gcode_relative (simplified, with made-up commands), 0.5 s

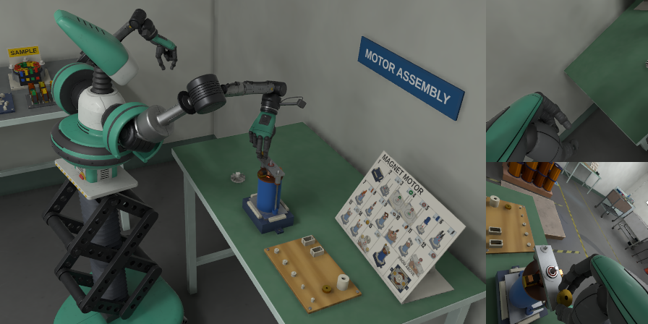R 401 -429 236, -2 0 -100, -87 -50 2, 18, tips 13 27 123, 23 59 125, 6 61 125, -10 43 56, -22 42 51. L 411 184 338, -1 0 -100, -91 42 1, 8, tips 15 -31 124, 15 -63 126, 7 -44 74, -10 -40 66, -22 -39 59. Base. Camera -631 -1512 1161, 55 64 -54, 77 -64 3

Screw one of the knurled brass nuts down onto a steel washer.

T1 G91 G1 X0.0 Y0.0 Z0.0 A0.0 B0.0 C0.0 S24.7
T1 M100 (thumb) -2.1 -9.9 1.4
T1 M100 (index) 0.3 4.8 0.7
T1 M100 (middle) 0.0 6.8 0.8
T2 G91 G1 X0.0 Y0.0 Z0.0 A0.0 B0.0 C0.0 S7.3
